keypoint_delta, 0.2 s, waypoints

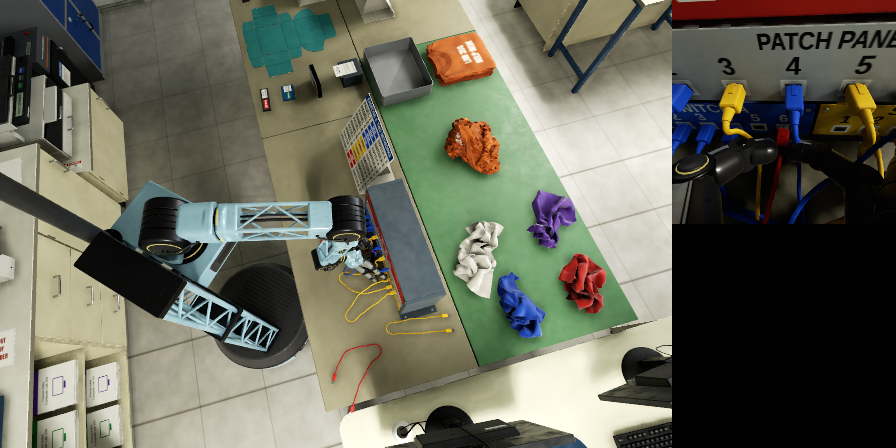R 88 1613 503, 77 58 28, 28 9 -96, 7, tips 0 -19 157, 30 128 154, 0 12 159, -30 126 156. Camera 1659, -5 93 37, 100 5 0

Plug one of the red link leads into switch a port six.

R512501503501502491497501505t500508497i500498502m500490495r500499501
